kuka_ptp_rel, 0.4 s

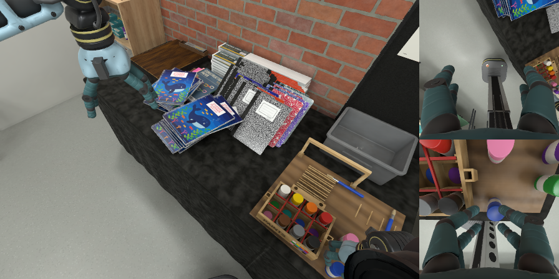R joints -62 19 29 125 -143 71 -48, 128 -409 92, 0 1 -100, -81 -58 -1, 30, tips 18 -23 130, 19 23 131, -19 23 131, -19 -23 131. L joints 110 26 -94 82 -73 97 -34, 503 96 486, 0 0 -100, 0 -100 0, 112, tips 19 66 131, 19 -66 131, -19 -66 131, -19 66 131. Torso joints 824. Base. Camera 126 -18 779, 62 -13 -78, -21 -98 0

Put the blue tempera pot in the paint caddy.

R: PTP_REL {A1 0.47, A2 -1.87, A3 0.45, A4 -0.31, A5 -0.77, A6 0.07, A7 -1.77}
R: GRIP(30.7)
L: PTP_REL {A1 -0.01, A2 0.09, A3 -0.01, A4 0.20, A5 -0.02, A6 -0.06, A7 0.10}
